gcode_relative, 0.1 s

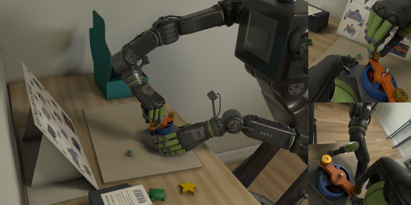R 481 41 910, -1 0 -100, -65 76 1, 11, tips 15 28 124, 15 64 126, 6 44 74, -10 40 66, -22 39 60. L 423 50 848, 41 -74 -53, -88 -48 0, 96, tips 16 15 121, 22 -111 121, 5 -110 124, -11 -103 122, -28 -104 103. Base. Camera 826 994 1529, -30 -83 -48, -95 32 5

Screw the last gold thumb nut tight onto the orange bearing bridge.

T1 G91 G1 X0.0 Y0.0 Z0.0 A0.0 B0.0 C0.0 S6.4
T1 M100 (thumb) 0.0 1.0 0.0
